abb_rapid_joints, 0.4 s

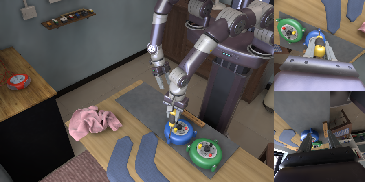R joints 8 25 63 83 65 29 -161, 361 -129 165, -1 45 -89, -100 0 1, 52. L joints -12 52 24 63 0 42 -155, 547 81 215, 0 0 -100, 22 -98 0, 31. Torso joints 870. Base. Camera 1125 474 976, -50 -55 -67, -74 67 0
T_ROB_R: MoveAbsJ [7.6,25.0,63.0,83.1,65.5,29.2,-160.6], vmax, fine, tool0;
T_ROB_R: g_MoveTo 52.5;
T_ROB_L: MoveAbsJ [-12.5,51.9,23.5,62.5,0.2,41.6,-155.1], vmax, fine, tool0;
T_ROB_L: g_MoveTo 31.0;
Set_torso [870.0];
Set_base [0.0,0.0,0.0];

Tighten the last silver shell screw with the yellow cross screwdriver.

T_ROB_R: MoveAbsJ [7.6,25.0,63.1,83.1,65.5,29.2,-160.7], vmax, fine, tool0;
T_ROB_L: MoveAbsJ [-12.5,51.6,23.7,62.8,0.3,41.2,-101.6], vmax, fine, tool0;
T_ROB_L: g_MoveTo 14.7;
Set_base [0.1,0.0,0.0];
